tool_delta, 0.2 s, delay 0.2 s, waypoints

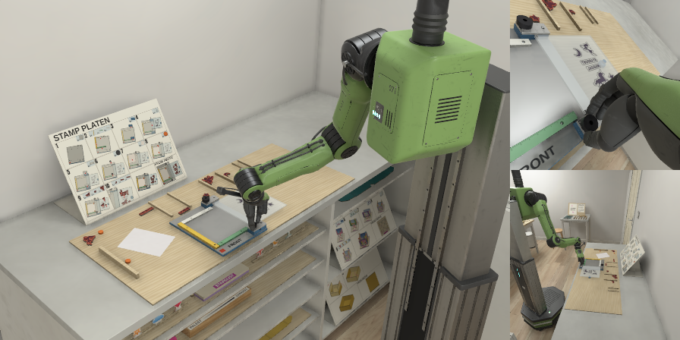R 12 1013 1486, 2 100 -2, 25 1 97, 25, tips 13 27 124, 24 67 126, 6 68 125, -10 42 57. Base. Camera 1067, 1 49 87, 100 -2 0

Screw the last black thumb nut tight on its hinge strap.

R500500500508493419503t501497500i500501500m500502500r500499505 B500500500
